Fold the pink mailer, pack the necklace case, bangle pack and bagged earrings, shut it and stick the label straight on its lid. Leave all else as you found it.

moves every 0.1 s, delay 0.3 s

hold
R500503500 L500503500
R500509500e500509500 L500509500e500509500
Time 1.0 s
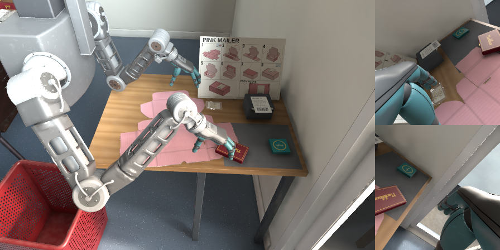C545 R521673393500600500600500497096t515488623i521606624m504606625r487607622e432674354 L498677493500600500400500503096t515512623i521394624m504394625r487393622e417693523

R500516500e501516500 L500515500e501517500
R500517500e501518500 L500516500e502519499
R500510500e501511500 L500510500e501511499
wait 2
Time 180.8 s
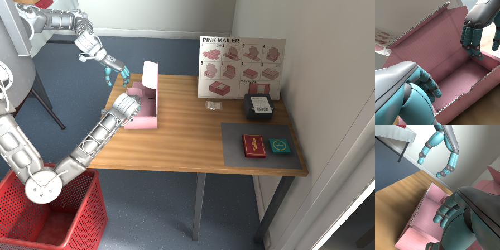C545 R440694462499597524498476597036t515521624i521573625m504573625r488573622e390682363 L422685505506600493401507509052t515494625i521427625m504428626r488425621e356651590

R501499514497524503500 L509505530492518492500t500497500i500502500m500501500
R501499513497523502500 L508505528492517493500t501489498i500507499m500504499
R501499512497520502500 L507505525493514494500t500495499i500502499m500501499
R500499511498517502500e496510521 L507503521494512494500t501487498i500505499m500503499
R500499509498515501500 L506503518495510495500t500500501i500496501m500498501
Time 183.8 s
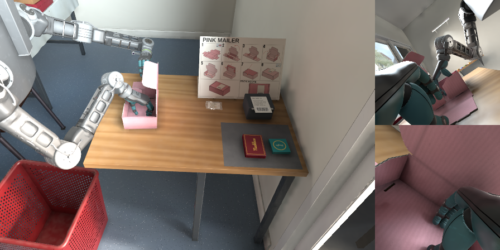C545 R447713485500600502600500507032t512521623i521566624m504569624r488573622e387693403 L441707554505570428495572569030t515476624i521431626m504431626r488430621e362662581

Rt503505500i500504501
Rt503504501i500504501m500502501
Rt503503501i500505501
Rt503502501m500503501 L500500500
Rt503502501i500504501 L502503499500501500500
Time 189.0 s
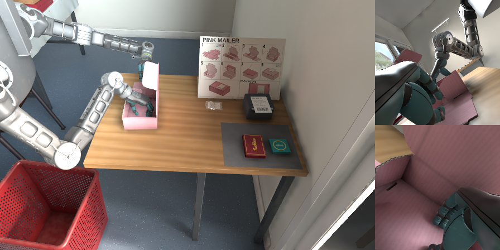C545 R447713485500600501600500507032t510521623i520568624m504569624r488573622e387693402 L442708545504569428495572569020t516466623i521431626m504431626r488430621e361664580

Rt505503501i500503501m500501501 L499494497
Ri500503500 L498495496
Rt505502501i500504500 L498494496
L498494495
L499495495
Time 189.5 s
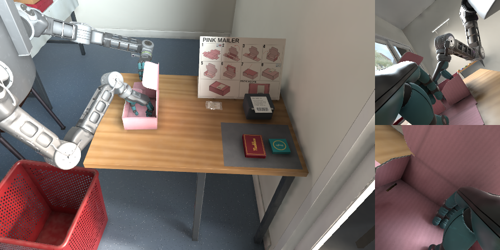C545 R448713485501600502600499507033t510521623i521567625m504570625r488573622e387693402 L442704544505569428496572569030t515475624i521431626m504431626r488430621e359664581

Rt505503500i500500501m500501500
Rt505505500i500499500
hold
hold
Rt505507500i500499500
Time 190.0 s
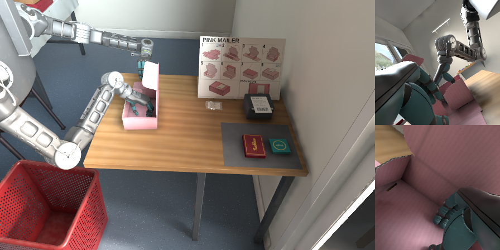C545 R448713485501600501600499507035t510520623i521570625m504570625r488573622e387693402 L442702542505569428496572569030t515476624i521431626m504431626r488430621e359664582

Rt505509500i500498500m500499500
hold
L499501500
Rt505508500
Rt505507500
Ri500499500
Rt505506500m500501500
L498497505
Rt505505501 L498492511
Rt505506500 L498491519
Rt505507500 L498496523
Ri500498500m500499500 L497501527
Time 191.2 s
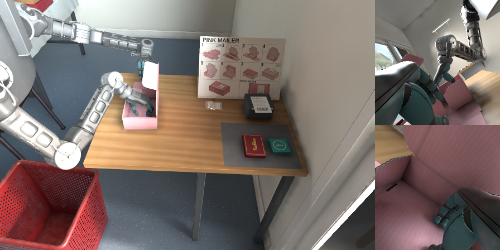C545 R448713485501600502600499507035t510520623i521570625m504571625r488573622e387693402 L442701543504569428496572569030t515476624i521431626m504431626r488430621e358663582

L497503528
L498503521
L498502509
L498501502501500500500
hold
